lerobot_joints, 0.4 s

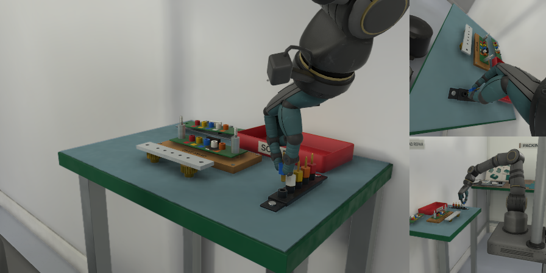R joints 87 25 66 105 13 60 -89, 423 -109 50, -2 -5 -100, 51 86 -5, 2, tips 12 28 104, 13 47 106, 5 38 53. Torso joints 386. Base. Camera 39 -319 206, 72 64 -27, 67 -74 0
{"j1.pos": 87.2, "j2.pos": 24.8, "j3.pos": 66.4, "j4.pos": 105.2, "j5.pos": 12.9, "j6.pos": 60.4, "j7.pos": -89.5, "grip.pos": 3, "thumb_x.pos": 12.5, "thumb_y.pos": 27.7, "thumb_z.pos": 104.5, "index_x.pos": 13.4, "index_y.pos": 47.4, "index_z.pos": 105.7, "middle_x.pos": 5.1, "middle_y.pos": 37.9, "middle_z.pos": 52.5, "t1.pos": 386.1, "forward.pos": 0.0, "left.pos": 0.0, "turn_left.pos": 0.0}

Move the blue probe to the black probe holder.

{"j1.pos": 86.9, "j2.pos": 25.3, "j3.pos": 65.8, "j4.pos": 105.9, "j5.pos": 12.4, "j6.pos": 59.5, "j7.pos": -89.9, "grip.pos": 0, "thumb_x.pos": 14.5, "thumb_y.pos": 39.7, "thumb_z.pos": 100.5, "index_x.pos": 15.6, "index_y.pos": 36.0, "index_z.pos": 101.6, "middle_x.pos": 5.1, "middle_y.pos": 37.9, "middle_z.pos": 52.3, "t1.pos": 386.1, "forward.pos": 0.1, "left.pos": -0.2, "turn_left.pos": 0.0}
